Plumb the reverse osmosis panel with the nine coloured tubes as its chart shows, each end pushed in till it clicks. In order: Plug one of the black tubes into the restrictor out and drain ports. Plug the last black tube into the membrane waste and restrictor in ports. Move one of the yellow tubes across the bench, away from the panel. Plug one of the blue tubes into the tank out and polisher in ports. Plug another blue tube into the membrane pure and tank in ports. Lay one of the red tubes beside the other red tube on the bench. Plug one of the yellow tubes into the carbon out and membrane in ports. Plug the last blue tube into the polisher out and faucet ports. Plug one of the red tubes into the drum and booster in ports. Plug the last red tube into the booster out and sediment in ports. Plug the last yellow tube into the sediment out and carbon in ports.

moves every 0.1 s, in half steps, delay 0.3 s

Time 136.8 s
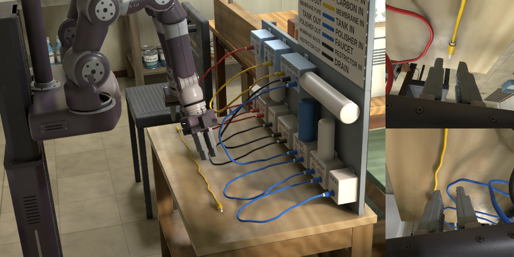C523 R501696657523592468582499557022e470575670 L474704757491591540402500479022e457584734

R506528411498524500500
R507520430498518500500 L498498500
R502510460498510500500
R501502484
hold
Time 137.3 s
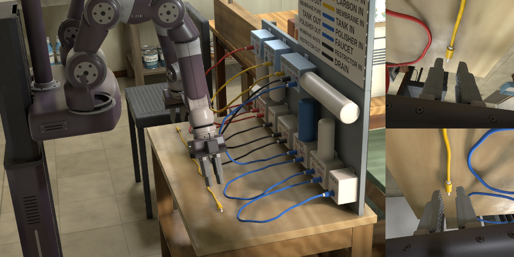C523 R504704630513592462594501535022e479584651 L474705756491591540402500478022e457586734

hold
hold
hold
R498498502 L498498502
hold
hold
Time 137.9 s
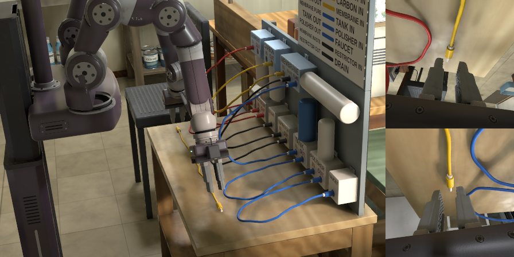C523 R504704628513591462594501534022e479584650 L474705756491591540402500478022e457586734

R500498502 L500500502
hold
hold
R502516492500512500500 L499522506
R505534487500522498500 L498544510500500502500
R506544489500520498500 L500550508
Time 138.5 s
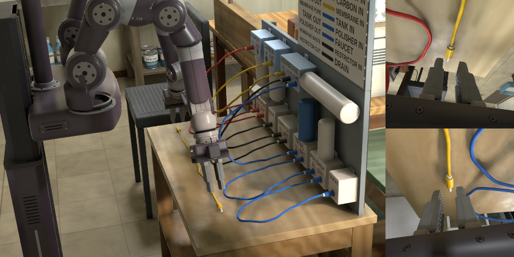C523 R504704629513591461594501534022e479584650 L474705757491591540402500478022e457586734

R503542495500512498500 L502540502
R498532500 L498526500
R496518501 L496514499
R498508502
L498502502
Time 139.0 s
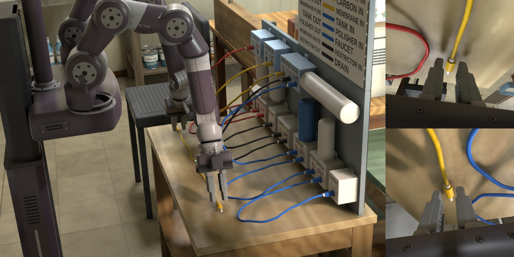C523 R506714626508591460598500521022e483594649 L474715758490591540402499478022e460595735

R500500500
R500500500500500500478 L500502500498500500478
hold
L498500502
hold
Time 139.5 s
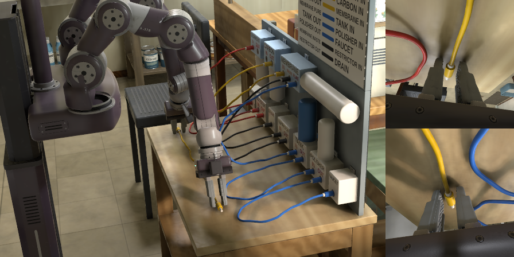C523 R505715626509591460598500521021e484595649 L474716758491591540402499478022e460596735

hold
hold
R495468515500498500500e469478510 L495468513500502500500
R493434531500496500500 L495434525500504500500
R494406540502490500500 L496406528500510500500
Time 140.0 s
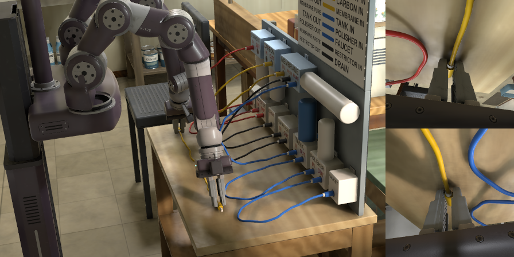C523 R505715627509591460598500521012e484595649 L474716758491592539402499478012e460596736

R496396538502484502500 L499398522500516500500
R501394533500480502500 L505392517500518500500
R505396534500480502500 L509392514502520500500
R507400544500476500500 L515402505502524500500
R508406557500472500500 L522414494502528500500
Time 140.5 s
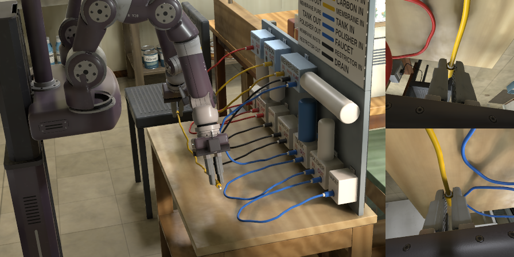C523 R505699634512592462596499528012e475580653 L474699762495592539401500486012e454580739

R509416571502468498500 L521440488500524500500
R511426582505466497500 L519460486500520500500
R512434590505464497500 L528464483498522498500
R513438593505464497500 L536456483499528496500
R515442595507464495500 L545448489497532495500
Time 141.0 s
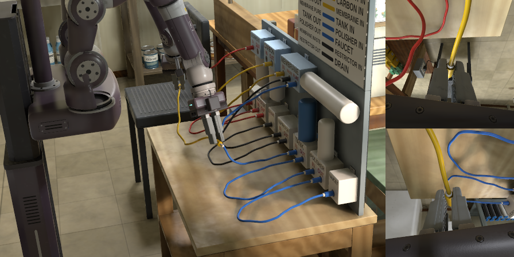C523 R507674647522591466587498550012e463560658 L478676763504592539400501507012e443562739

R515444595509462496500 L550440494497534493500
R515448595509462496500 L556436497495536493500
R515454593509464496500 L559434500495536493500
R517456592509464498500 L559434502495536493500
R517458592509464498500 L561434503496536491500
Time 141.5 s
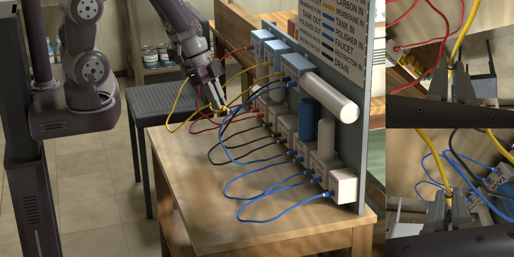C523 R512657673535592481564491577012e452550663 L490663760518592534406505535012e437553739

R517458592509464496500 L560432505496536491500
R515458593509464496500 L558434504495536493500
R516462589509464498500 L556438504493538492500
R517466585509466498500 L555444501493538492500
R520472582509468498500 L553452499495538493500
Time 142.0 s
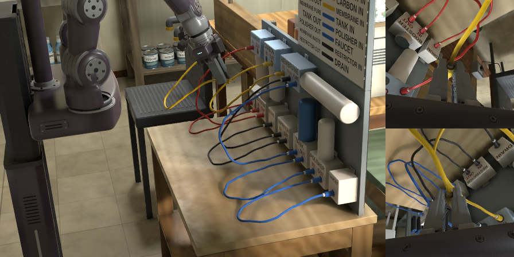C523 R517646697542591499537484592012e450548667 L507646761533592521423513562012e435547742

R522478580511466498500 L548462496495538493500
R525490577511466498500 L542480495493538492500
R529500574511466498500 L535500491491538492500
R539520567511466498500 L526536485491538492500
R547536559511468498500 L516564481491536494500
